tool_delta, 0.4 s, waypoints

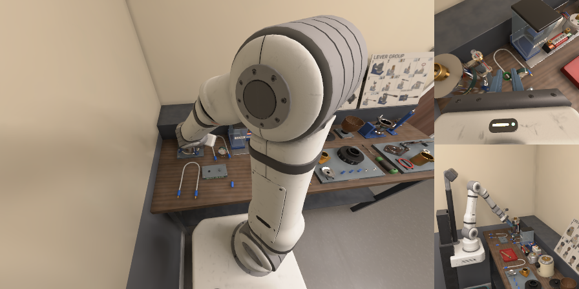R -32 495 483, 28 71 65, 92 0 -40, 19. Camera 657, 0 75 67, 100 0 0

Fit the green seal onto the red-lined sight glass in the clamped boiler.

R565444499521501479492
